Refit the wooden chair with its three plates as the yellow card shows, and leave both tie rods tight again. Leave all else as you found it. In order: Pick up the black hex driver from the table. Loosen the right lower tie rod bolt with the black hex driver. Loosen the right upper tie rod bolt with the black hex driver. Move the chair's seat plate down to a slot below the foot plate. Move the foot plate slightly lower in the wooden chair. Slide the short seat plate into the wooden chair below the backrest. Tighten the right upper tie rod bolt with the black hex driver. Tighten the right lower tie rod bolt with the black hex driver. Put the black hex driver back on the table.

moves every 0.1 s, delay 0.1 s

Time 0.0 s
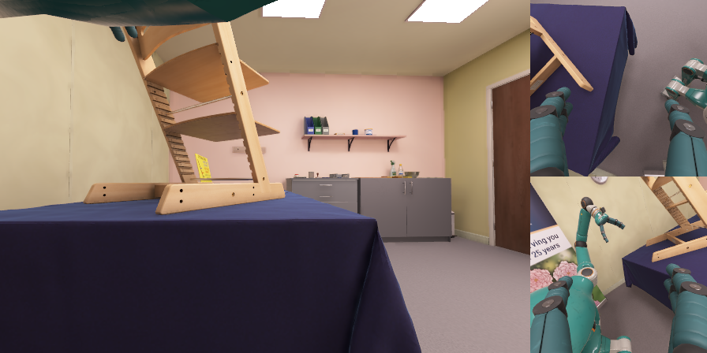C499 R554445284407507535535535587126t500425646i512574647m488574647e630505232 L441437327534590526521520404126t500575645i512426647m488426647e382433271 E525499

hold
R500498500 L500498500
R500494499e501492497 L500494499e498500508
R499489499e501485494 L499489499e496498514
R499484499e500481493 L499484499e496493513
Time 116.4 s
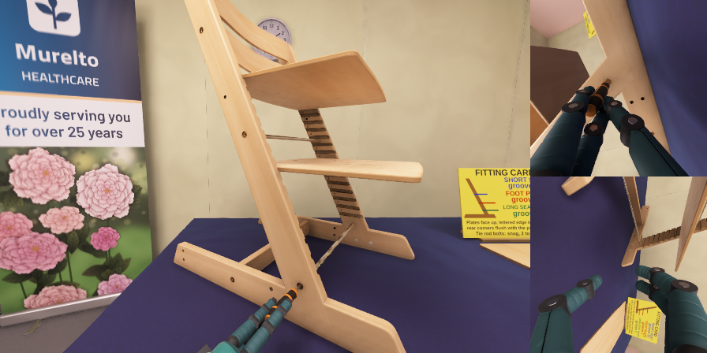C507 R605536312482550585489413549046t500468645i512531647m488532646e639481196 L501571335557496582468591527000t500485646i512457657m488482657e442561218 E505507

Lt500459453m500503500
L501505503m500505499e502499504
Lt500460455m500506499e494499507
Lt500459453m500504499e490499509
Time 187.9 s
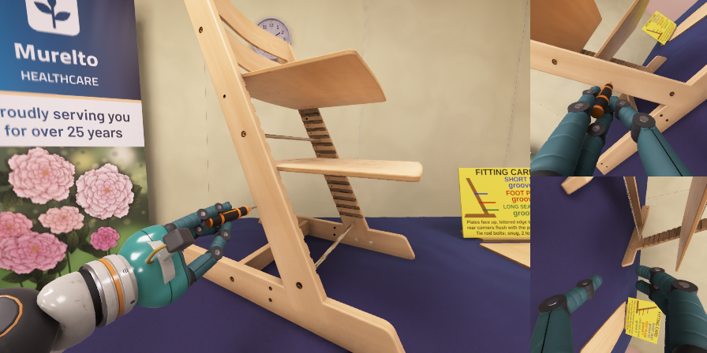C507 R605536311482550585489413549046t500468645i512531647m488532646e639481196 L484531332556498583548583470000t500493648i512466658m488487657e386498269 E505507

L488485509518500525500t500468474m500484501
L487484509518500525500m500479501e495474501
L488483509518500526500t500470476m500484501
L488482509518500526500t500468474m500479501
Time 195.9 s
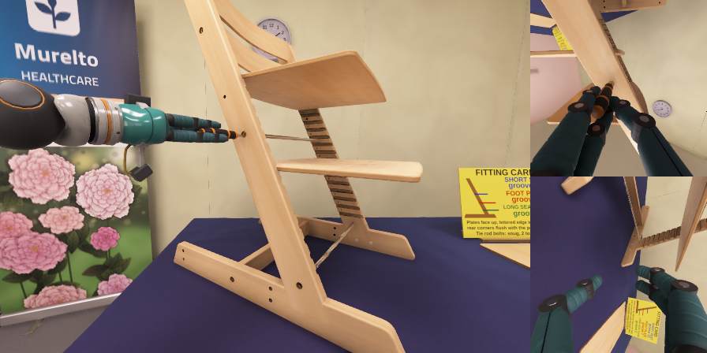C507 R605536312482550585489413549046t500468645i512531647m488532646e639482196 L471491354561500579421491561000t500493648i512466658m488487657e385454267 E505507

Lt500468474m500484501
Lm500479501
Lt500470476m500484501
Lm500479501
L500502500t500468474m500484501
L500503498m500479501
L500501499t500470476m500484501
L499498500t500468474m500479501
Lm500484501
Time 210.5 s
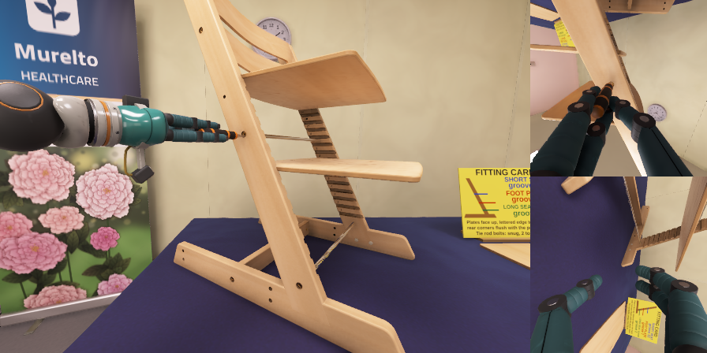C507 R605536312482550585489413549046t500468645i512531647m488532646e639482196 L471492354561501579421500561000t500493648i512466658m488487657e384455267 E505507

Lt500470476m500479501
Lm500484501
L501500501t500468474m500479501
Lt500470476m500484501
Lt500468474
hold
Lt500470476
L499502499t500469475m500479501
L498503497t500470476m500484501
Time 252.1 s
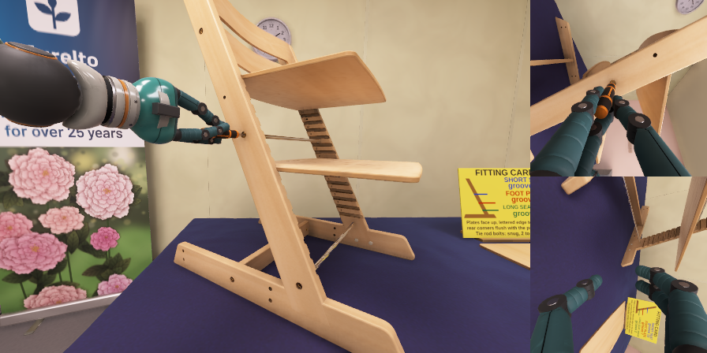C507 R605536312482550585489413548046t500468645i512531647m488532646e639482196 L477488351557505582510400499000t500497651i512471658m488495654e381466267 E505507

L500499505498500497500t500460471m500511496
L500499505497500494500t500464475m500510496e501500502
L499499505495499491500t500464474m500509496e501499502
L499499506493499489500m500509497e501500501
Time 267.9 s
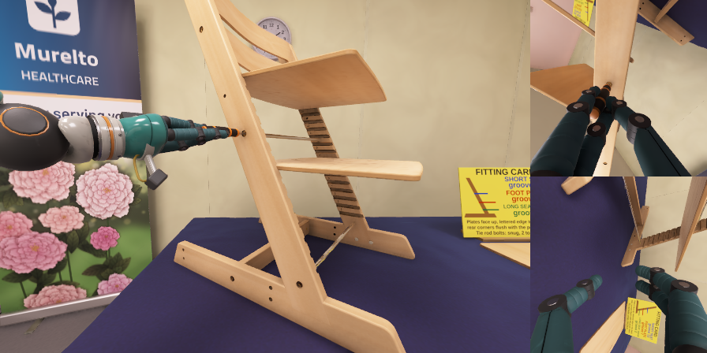C507 R605536312482550585489413549046t500468645i512531647m488532646e639481196 L471495355562497579433550555000t500489647i512465658m488491656e385459269 E505507

L505500502493499490500m500495501
L504500502493499489500t500466470
L504498502495499492500
L503497502497499496500
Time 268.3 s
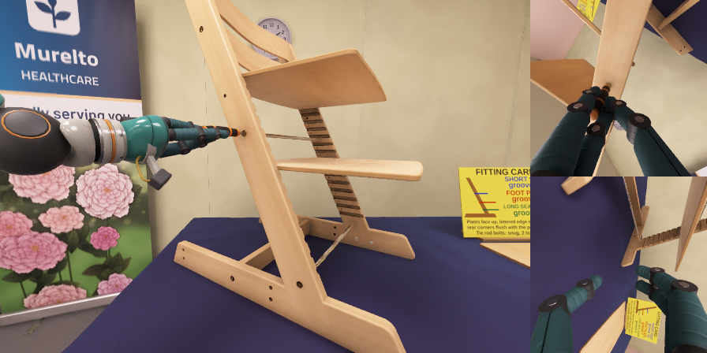C507 R605536312482550585489413549046t500468645i512531647m488532646e639481196 L472496354561497579439562550000t500488647i512465658m488489656e385460269 E505507

Lm500496501
Lm500495501
Lt500467471m500489501
L503497502498499495500m500494501
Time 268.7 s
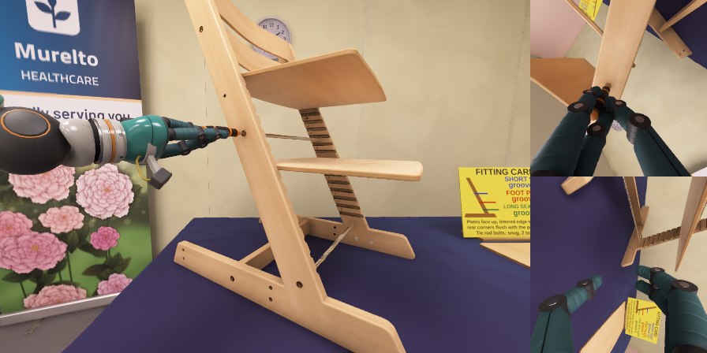C507 R605536312482550585489413549046t500468645i512531647m488532646e639481196 L472496354561498579440563549000t500488647i512466658m488489656e384460269 E505507

L505499501494499489500m500490501
L505500501491498486500m500486501
L506499500489498484500m500485501
L506499500489499484500m500484501
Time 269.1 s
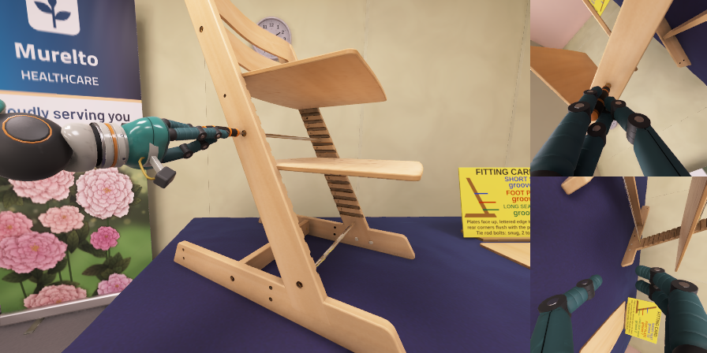C507 R605536312482550585489413549046t500468645i512531647m488532646e639481196 L472497354561496579450576542000t500487646i512468658m488489656e384463269 E505507

L505499501489499483500t500468472m500489501e503503503
L505498501491499486500i500558480m500482501
Lt500470473m500487501
Lt500475477i500511497m500499500
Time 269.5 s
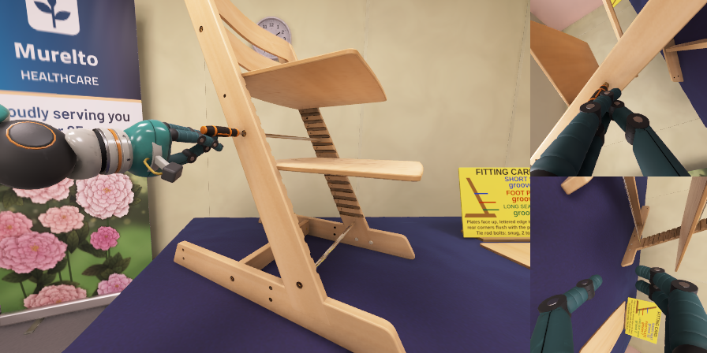C507 R605536311482550585489413549046t500468645i512531647m488532646e639481195 L473499354559496581466589530000t500484645i512500652m488483657e384465270 E505507

Lt500478481i500494502m500502500
Lt500481484i500492502m500503499
Lt500499496i500489500m500486501
Lt500518502m500487501
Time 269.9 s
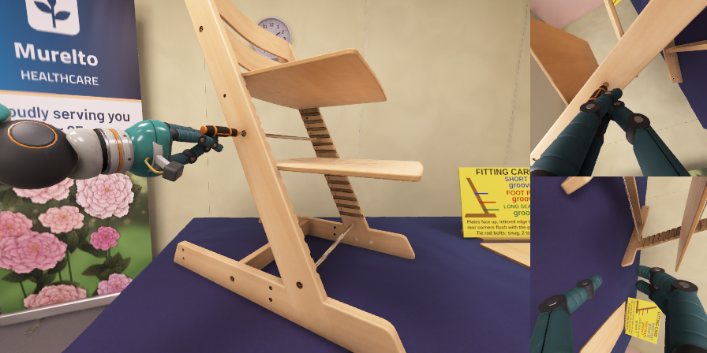C507 R605536312482550585489413549046t500468645i512531647m488532646e639481196 L473499354559496581466590529000t500484644i512497653m488484657e385465270 E505507

Li500489500
Lt500517502i500489500m500488501
Lt500516502i500489500m500488501
Lt500516501i500489500
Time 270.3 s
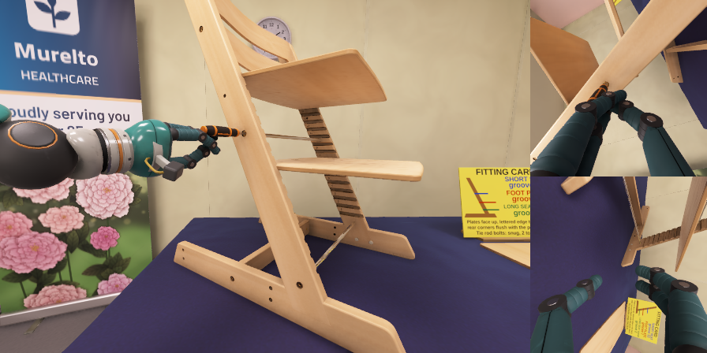C507 R605536311482550585489413549046t500468645i512531647m488532646e639481196 L473499354559496581467590529000t500492641i512504646m488485657e385465270 E505507

Lt500516501i500489500
Lt500517502i500489500
Lt500520504i500489500
hold
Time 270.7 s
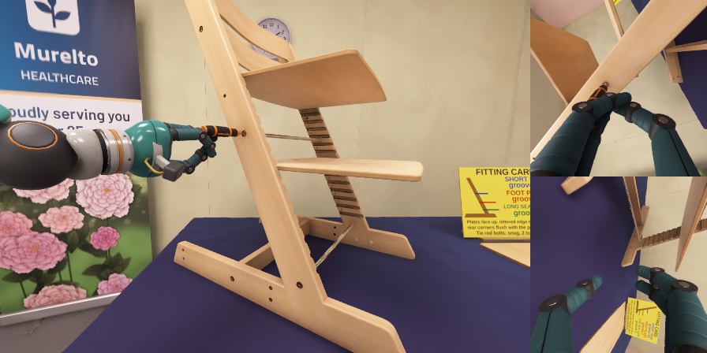C507 R605536311482550585489413549046t500468645i512531647m488532646e639481196 L473499354559496581467590529000t500500637i512509639m488486657e385465270 E505507

hold
L502494498
L501495496
L498496492
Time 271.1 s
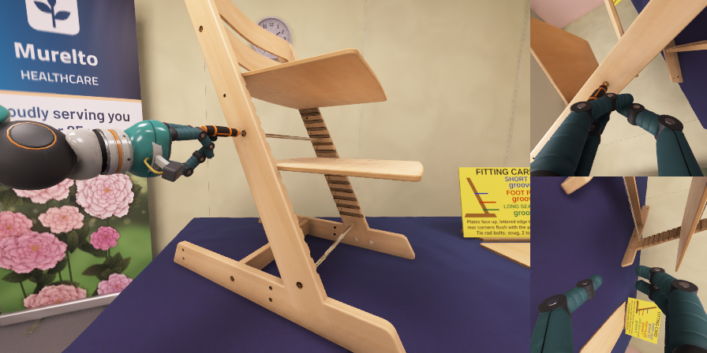C507 R605536311482550585489413549046t500468645i512531647m488532646e639481195 L473499354559496581467590529000t500504637i512510636m488486657e384465270 E505507

L495496488
L492497484t500530509i500481510
L491499482i500484510
L491499483i500486508m500491500
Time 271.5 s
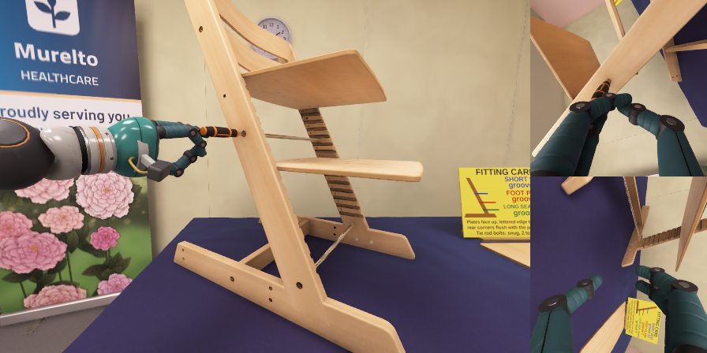C507 R605536311482550585489413549046t500468645i512531647m488532646e639481196 L470498349559495581467590529003t500514641i512505639m488481657e381464267 E505507

L492500485i500496502m500492500
L495500489t500503500m500492500
L497499493m500492500
Lm500492500
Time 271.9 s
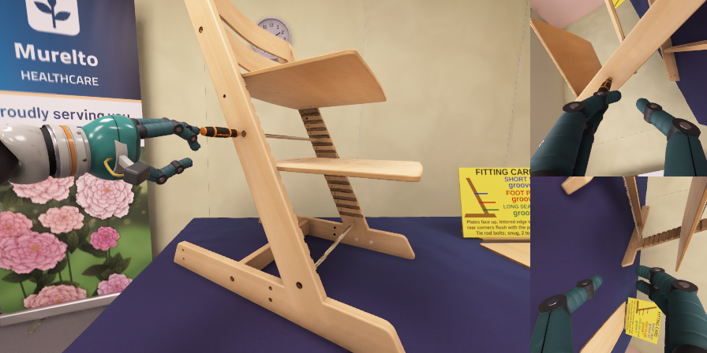C507 R605536311482550585489413549046t500468645i512531647m488532646e639481196 L467498344559495581467590529031t500534646i512495644m488476657e378464262 E505507

L499499499
hold
Lm500498500
hold
Lt500506502i500491504m500492499
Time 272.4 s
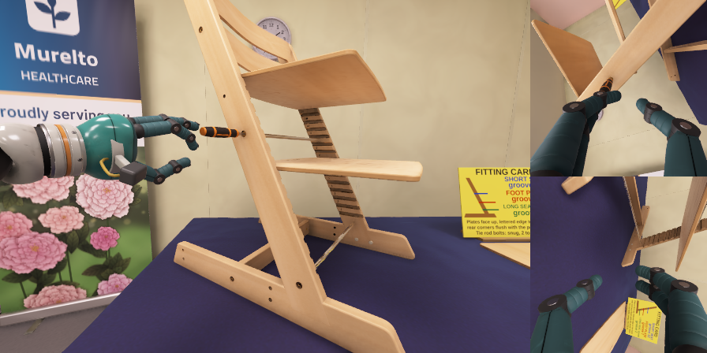C507 R605536311482550585489413549046t500468645i512531647m488532646e639481196 L466498343559495581467589530034t500534645i512495644m488469657e377464262 E505507

Lt500519504i500468508m500485498
Lt500530503i500454507m500469494
Lt500535499i500443500m500467493
Lt500523497i500464497m500475493
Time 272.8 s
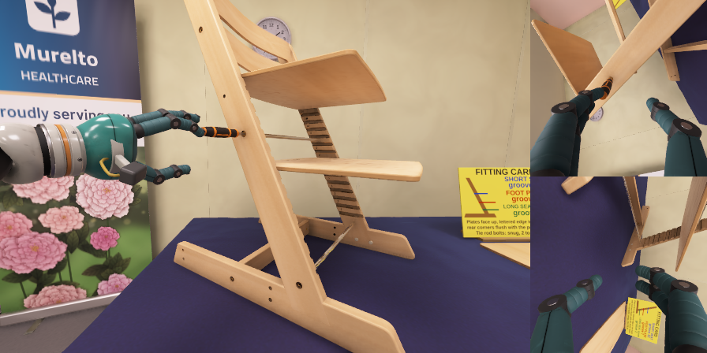C507 R605536311482550585489413549046t500468645i512531647m488532646e639481196 L466498343559495581467589530082t500555649i512463653m488450654e377464262 E505507

Lt500513497i500474495m500483494
Lt500506498i500486496m500490496
Lt500505498
Lt500497499i500500498m500500498
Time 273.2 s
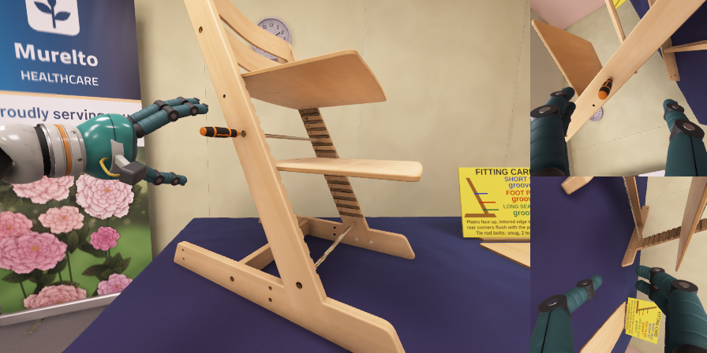C507 R605536311482550585489413549046t500468645i512531647m488532646e639481196 L466498343559495581467589530126t500574646i512429648m488428648e377464262 E505507

Lt500492502i500504500m500506501
Lt500472507i500505500m500507501
Lt500467506i500508500m500510501
Lt500467505i500508501m500509501
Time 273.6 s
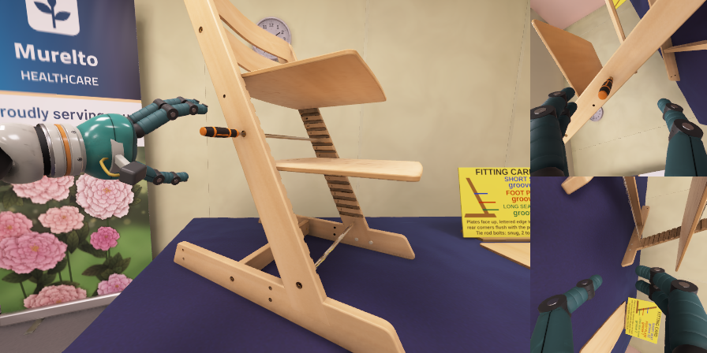C507 R605536311482550585489413549046t500468645i512531647m488532646e639481196 L466498343559495581467589530110t500560650i512432647m488433648e377464262 E505507

Lt500467500i500508500m500508500
Lt500472498i500509500m500508500
Lt500479496i500508499m500508499
Lt500486495i500508499m500508499
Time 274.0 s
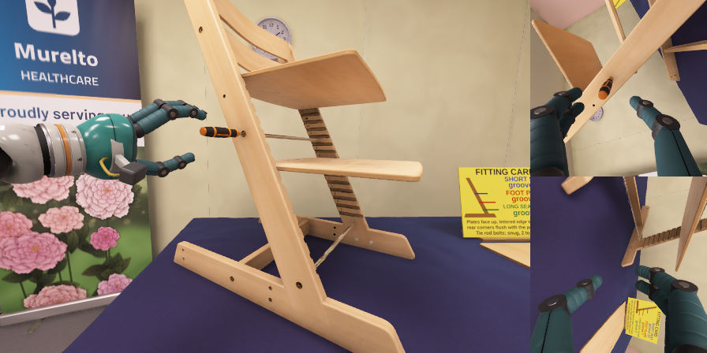C507 R605536311482550585489413549046t500468645i512531647m488532646e639481196 L466498343559495581467589530061t500521652i512443648m488444648e377464262 E505507

Lt500489494m500507498
Lt500491494m500505499
hold
hold
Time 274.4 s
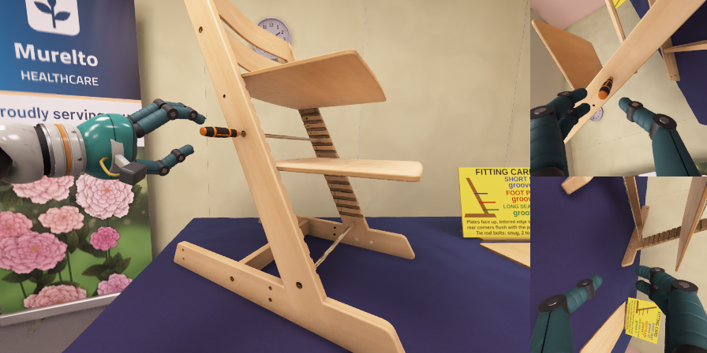C507 R605536311482550585489413549046t500468645i512531647m488532646e639481196 L466498343559495581467589530040t500508645i512449647m488452647e377464262 E505507

L500499500502500503500
L500498501504500507500
L499497502508500512500
L498496502512500517500
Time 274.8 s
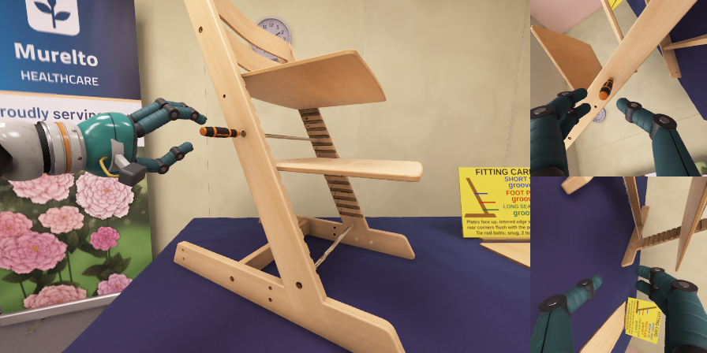C507 R605536312482550585489413549046t500468645i512531647m488532646e639481196 L466497344559496580460585534038t500506643i512449647m488452647e377463261 E505507

L498494503515500521500
L498493503516500524500
L498494503517500526500
L497494502518500526500
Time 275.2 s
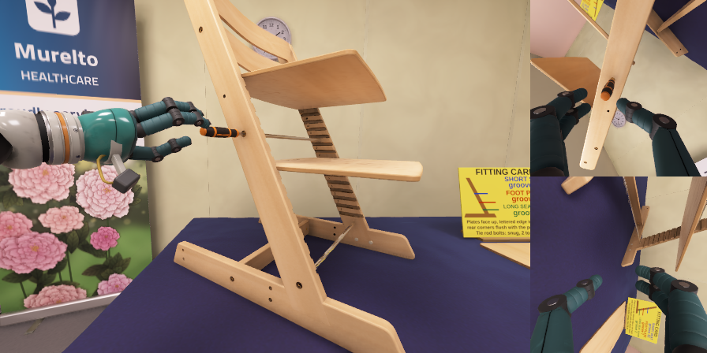C507 R605536312482550585489413549046t500468645i512531647m488532646e639481196 L465495345561497579436558551038t500506643i512449647m488452647e377460261 E505507

L497494501518500526500e503487498
L498494501518500525500
L499494501516500523500
L500497501513499520500
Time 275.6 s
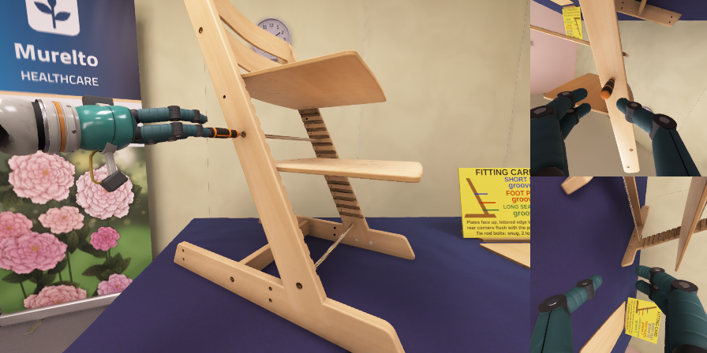C507 R605536311482550585489413549046t500468645i512531647m488532646e639481196 L464493345561499579422515561038t500506643i512449647m488452647e378455260 E505507

L500496500510500514500
L500497500506500508500
L499499500503500504500
hold
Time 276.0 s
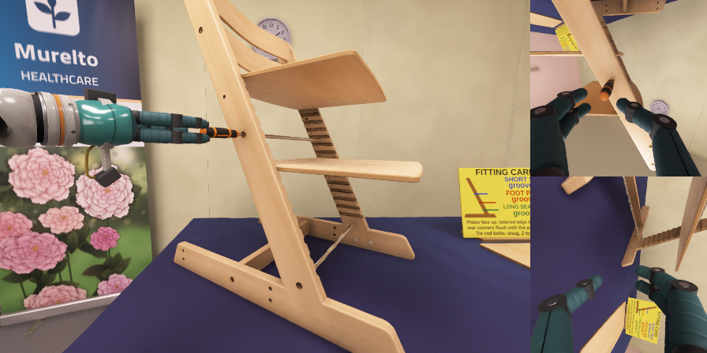C507 R605536312482550585489413549046t500468645i512531647m488532646e639481196 L464492345561500579421492561038t500506643i512449647m488452647e379452259 E505507

L500500500
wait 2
L501499503
L502499506
L505498509
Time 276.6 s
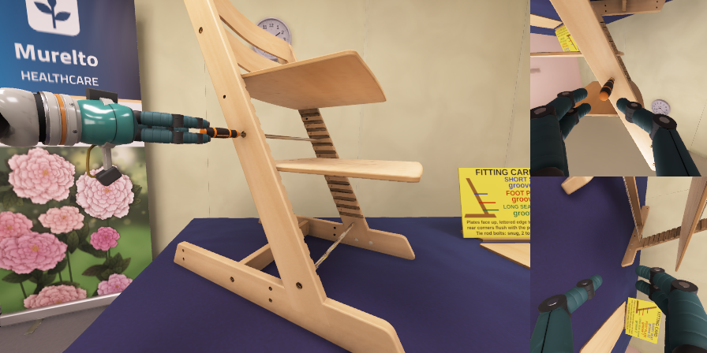C507 R605536311482550585489413549046t500468645i512531647m488532646e639481196 L465491346561500579421491561038t500506643i512449647m488452647e379452260 E505507

L507498512501500499500
L509498514
L511500514
L511500512
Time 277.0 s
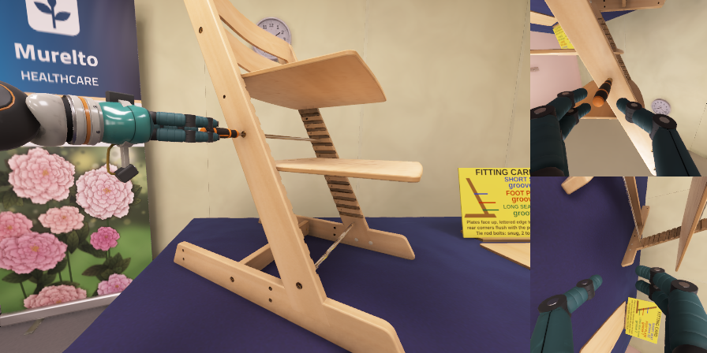C507 R605536311482550585489413549046t500468645i512531647m488532646e639481196 L468491352561499579421492561038t500506643i512449647m488452647e382453264 E505507

L509500509
L505500506
L503500503
L501500502
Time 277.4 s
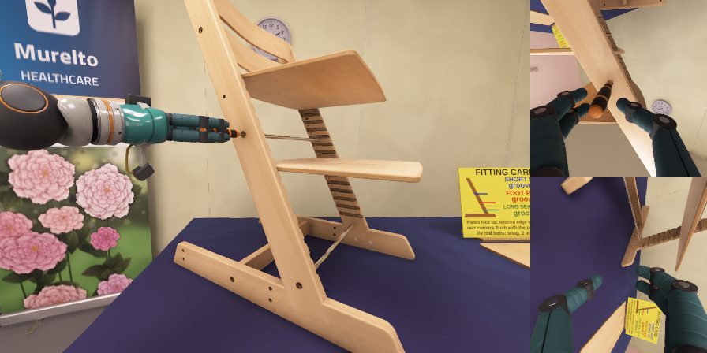C507 R605536312482550585489413549046t500468645i512531647m488532646e639481196 L471491355561499579421492561038t500506643i512449647m488452647e386453268 E505507

hold
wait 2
Lt500497501i500502501m500502501
Lt500488500i500516504m500509505
Lt500470495i500526509m500522508
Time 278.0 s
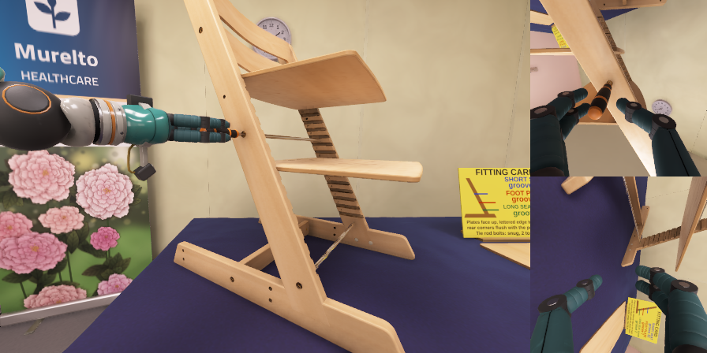C507 R605536311482550585489413549046t500468645i512531647m488532646e639481196 L471491356561499579421492561036t500505644i512450647m488453647e386453268 E505507

Lt500462489i500536508m500530508
Lt500467487i500530505m500529504
L503500499t500474486m500523501
Li500531499m500525498
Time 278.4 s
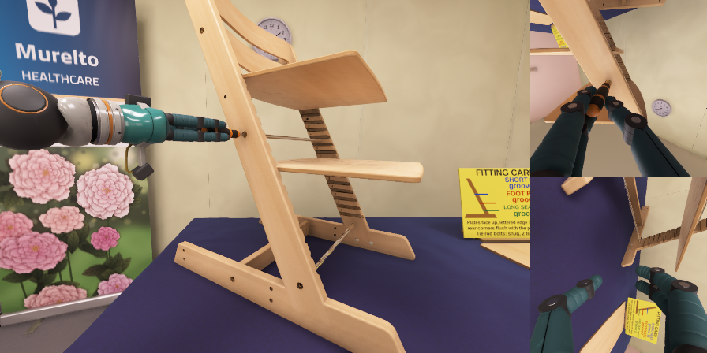C507 R605536312482550585489413549046t500468645i512531647m488532646e639481196 L471491355561499579421492561007t500488648i512459657m488470657e386453268 E505507

Lt500468478i500532498
Lt500464475i500533498m500523497
L503500502t500461472i500539496m500523497
L501500501t500459469i500543495m500526496
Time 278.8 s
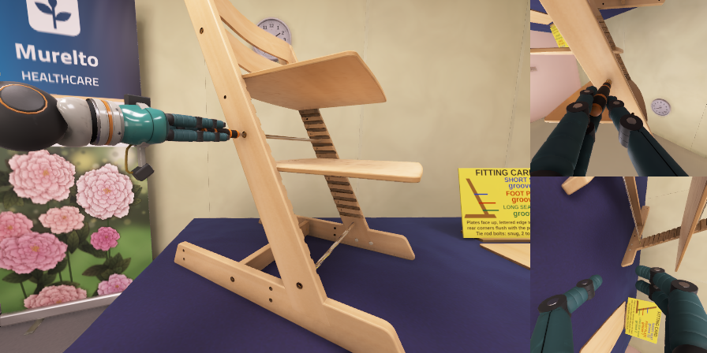C507 R605536312482550585489413549046t500468645i512531647m488532646e639482196 L471491355561499580421491560006t500489649i512459657m488473658e386453268 E505507

L501500501499501501500t500458468i500547493
L503500503500501502500t500456465i500550492m500526496
L505500503500502501500t500458466i500555490m500521495
L505500502498502498500t500458464i500557490
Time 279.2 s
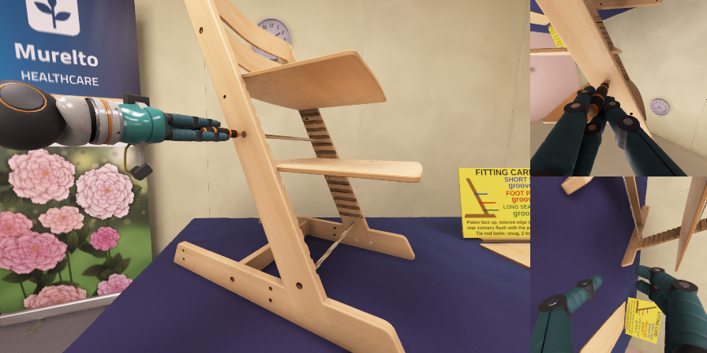C507 R605536312482550585489413549046t500468645i512531647m488532646e639481196 L470490356560499580420491559000t500486647i512457657m488483657e386453268 E505507

L505501502497502498500t500459464i500562487m500512498
L505500502499502500500t500457461i500564486m500504499
L505499502501502502500t500458463i500568483m500503500
Lt500457459i500568482
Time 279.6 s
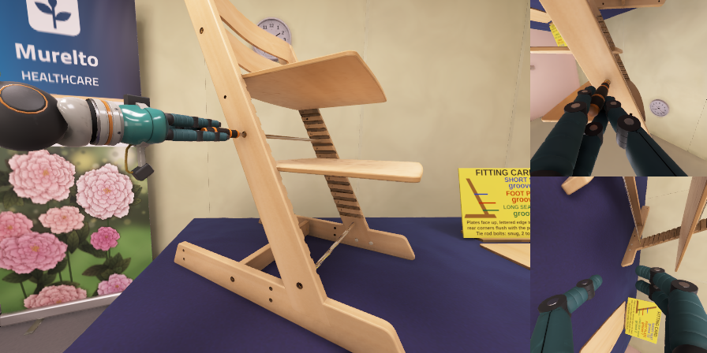C507 R605536312482550585489413549046t500468645i512531647m488532646e639481196 L470491356560499580420493560000t500486647i512458657m488482657e386453268 E505507

Li500567483m500504500
Lt500456457i500569481
Li500568482m500505499
L504501503498502499500t500455454i500570480m500506499
L504503503495502496500t500456455i500569481m500507499
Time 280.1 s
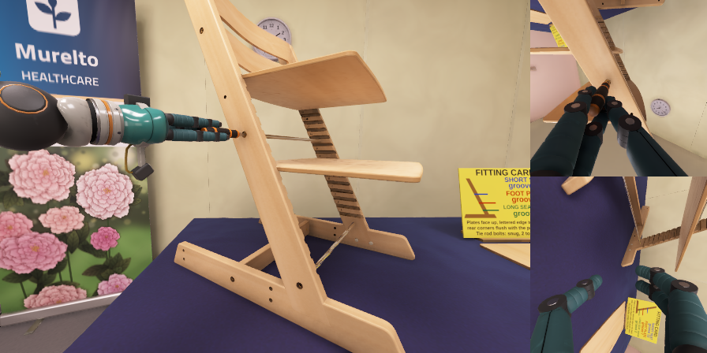C507 R605536312482550585489413549046t500468645i512531647m488532646e639481196 L470491356561499580421492560000t500487648i512459657m488482657e386453268 E505507

L504504503493502493500t500455453i500570479m500505499
L504505503493502492500i500569480m500506499
L504504502494502494500t500455451i500570479
Lt500455450i500569480m500507498
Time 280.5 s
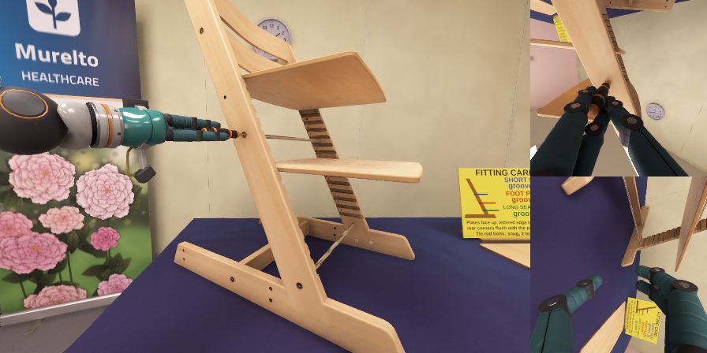C507 R605536312482550585489413549046t500468645i512531647m488532646e639482196 L470492356561498579421504561000t500487648i512460657m488483657e385455268 E505507

hold
L505502502498501499500m500508498
Lt500455449m500504500
Lm500502500
